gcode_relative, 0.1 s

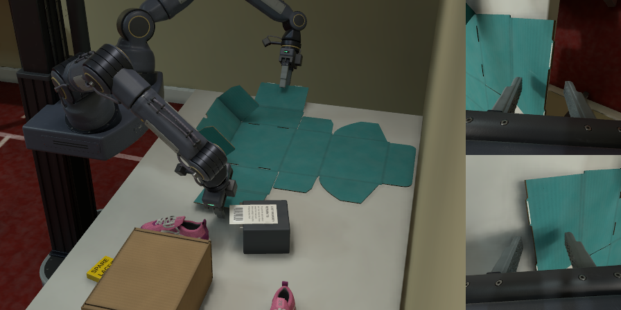R 527 -353 32, 0 50 -87, 0 87 50, 60. L 530 342 36, -1 -59 -81, 0 81 -59, 60. Base. Camera 961 -1693 1046, -25 81 -53, 96 28 -2

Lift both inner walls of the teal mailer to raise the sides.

T1 G91 G1 X0.2 Y7.2 Z0.9 A0.5 B0.2 C0.1 S59.7
T2 G91 G1 X-0.3 Y-6.4 Z1.2 A-0.7 B0.3 C0.0 S59.6
